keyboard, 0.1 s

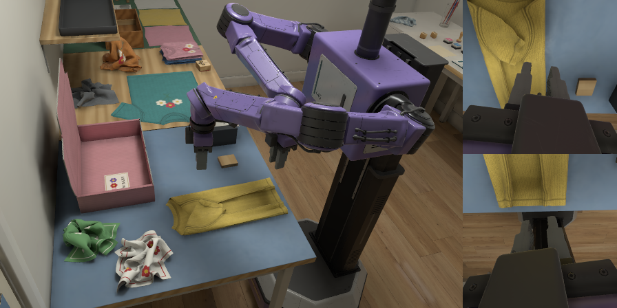R 192 758 877, 0 100 0, -44 0 90, 23. L -34 747 845, -1 100 0, -13 0 99, 25. Base. Camera 896, 5 64 76, 100 -7 0

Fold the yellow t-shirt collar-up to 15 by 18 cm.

R> a2 f2 w2 k1 q2 z3 L> d6 f1 s6 e2 j1
